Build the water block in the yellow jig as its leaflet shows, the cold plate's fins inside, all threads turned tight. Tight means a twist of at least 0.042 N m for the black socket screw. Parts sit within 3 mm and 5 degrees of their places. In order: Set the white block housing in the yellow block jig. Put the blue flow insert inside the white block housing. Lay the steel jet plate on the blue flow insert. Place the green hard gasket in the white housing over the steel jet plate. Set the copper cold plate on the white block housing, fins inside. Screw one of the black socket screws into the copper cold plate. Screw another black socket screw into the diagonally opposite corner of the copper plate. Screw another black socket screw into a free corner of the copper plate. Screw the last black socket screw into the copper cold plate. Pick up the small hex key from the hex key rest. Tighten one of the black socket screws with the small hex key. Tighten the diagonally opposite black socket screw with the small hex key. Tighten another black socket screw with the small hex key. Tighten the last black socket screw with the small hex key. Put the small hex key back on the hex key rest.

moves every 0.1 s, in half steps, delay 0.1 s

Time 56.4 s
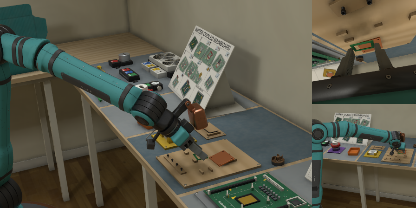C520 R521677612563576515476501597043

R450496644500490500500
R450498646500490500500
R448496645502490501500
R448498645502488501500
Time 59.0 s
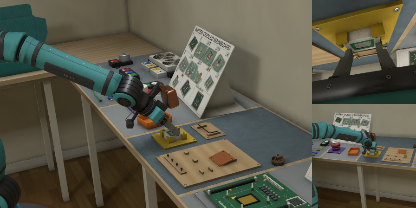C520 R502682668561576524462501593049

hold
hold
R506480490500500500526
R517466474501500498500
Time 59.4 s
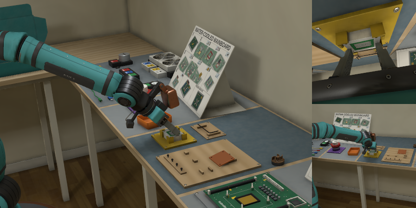C520 R502681668560576524462500593061

R537464446
R557476417503498497500
R572490398504498495500
R581494386506498496500
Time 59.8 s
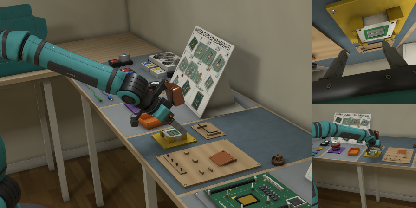C520 R508677660561575525462500592075

R581496384505498493500
R581496384504498495500
R579496384504498495500
R580496384504498495500
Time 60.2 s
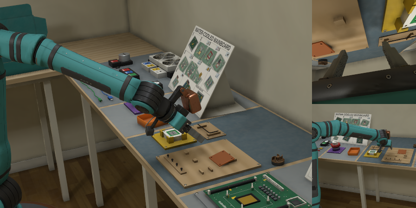C520 R521677642562573528461498592075

R580496384505498493500
R577498388505500493500
R564508408504500495500
R545516433
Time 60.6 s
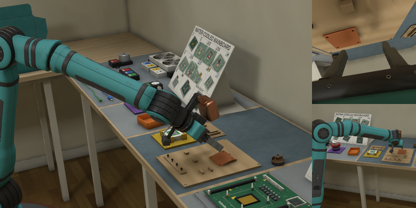C520 R535677622564570531460496591075

R525516463
hold
hold
hold
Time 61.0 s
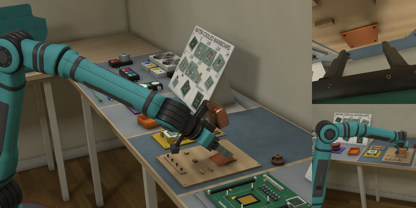C520 R539680618564570531460496591075

R496510498496502498500
R494520499493504497500
R494526499
R495524502494502498500
hold
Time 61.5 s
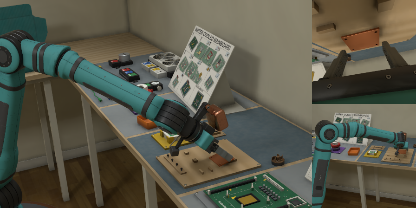C520 R538683617566570528461499592075

hold
hold
hold
R498498499500500500460
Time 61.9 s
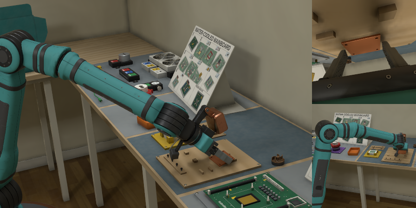C520 R538685618566570528461500592075

R498498499500500500460
R498498499500500500460
R498498499500500500490
R498498499500500500490
R498498499500500500490
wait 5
R497478501
R494460504
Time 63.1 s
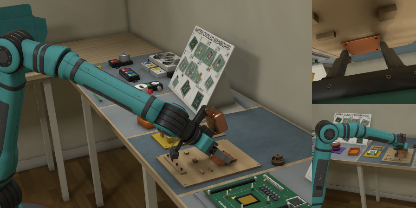C520 R538685617566570528461500592067

R482444521499500502500
R464440543498502506500
R445456574496502509500
R429472596495502511500
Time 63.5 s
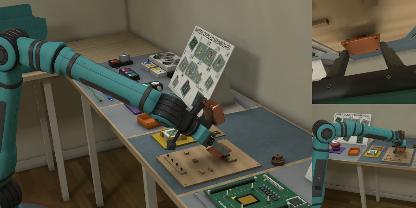C520 R536678621565571527461500592067

R420488610495500513500
R416494615495500513500
R413498616495500513500
R413498616495500513500
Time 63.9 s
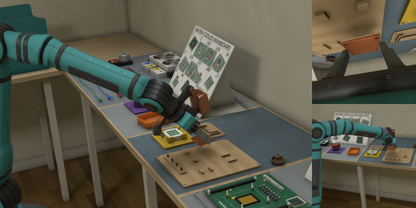C520 R524676638560576524462500593067

R414498616495500513500
R414498616497500514500
R418502611497500514500
R424506601497500512500
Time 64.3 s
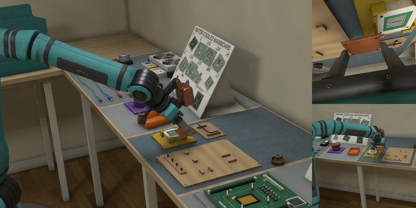C520 R511676656554581522462500593067

R444518574496500509500
R465526544
R484524519
R493514506
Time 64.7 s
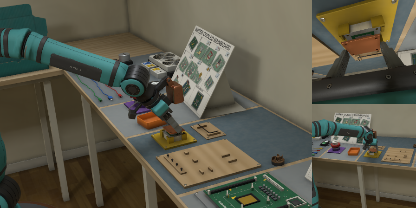C520 R503679667550584520463500593067

hold
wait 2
R496498498
R496502498503500499500
R496504498
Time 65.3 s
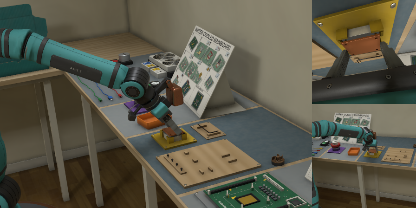C520 R502681668550584520462500593067

R496504498
R497502501501500498500
hold
hold
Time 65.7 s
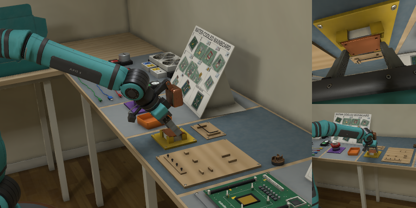C520 R502681668551584521462499593067

hold
hold
R496498498500500500510
R496498498500500500506
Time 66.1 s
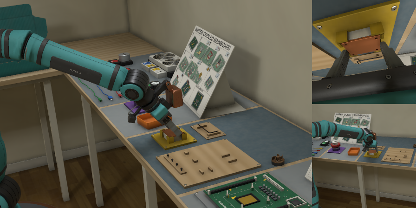C520 R502682668551583521462500593068

hold
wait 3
R496480494
R496464483500496500500
R491462459498480504500
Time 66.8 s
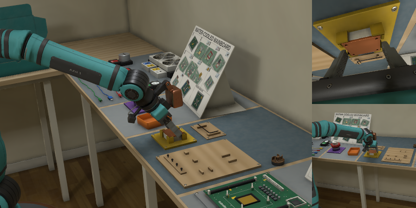C520 R502681667551584521462500593073

R487474436494456508500
R485488419488422517500
R484496411480394521500
R483496408474376522500
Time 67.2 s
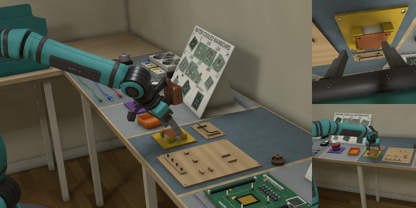C520 R501677660543586527446500584073

R480496406470366519460
R480496406467364514460
R480498406465362510460
R480502410463362504472
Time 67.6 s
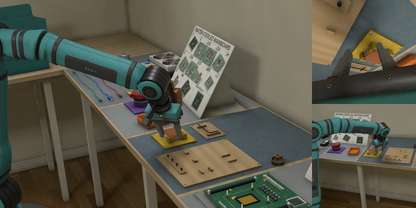C520 R498677644509594532403502523033

R480506416463362497500
R484510427465364488500
R488514439467366484500
R491518461473384482500
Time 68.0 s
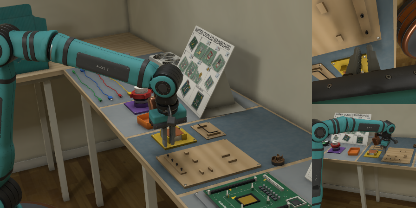C520 R495679631495599514413502451013

R494522477480406484500
R497518492487440488500
hold
hold
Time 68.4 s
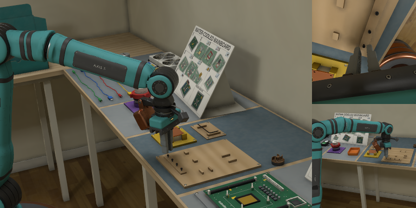C520 R495682627499600502444501417013

R497500499
R497498499
hold
R497500499
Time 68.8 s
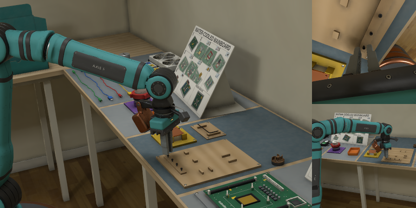C520 R495682627500600500449500414013

R498508501
R498512501
R498514501
R497510499
hold
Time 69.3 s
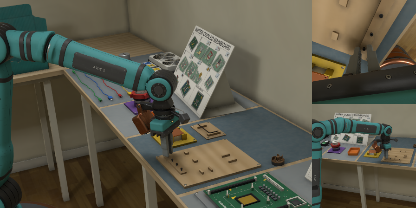C520 R495684627500600500449500414013

hold
hold
hold
R498498501500500500486
hold
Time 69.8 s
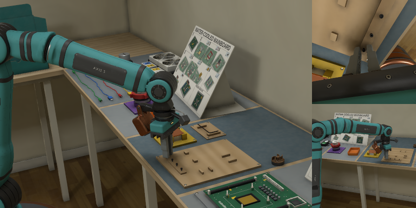C520 R495685627500600500449500414013

hold
hold
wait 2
R497480499500496500500
R499462503500494500500
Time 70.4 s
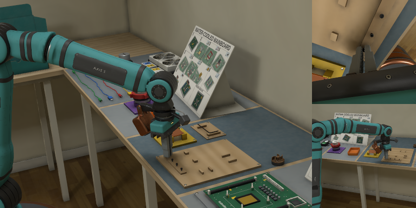C520 R495685627500600500449500414005

R503444517500488500500
R510440538500486500500
R523454570500482500500
R535472599500482500500
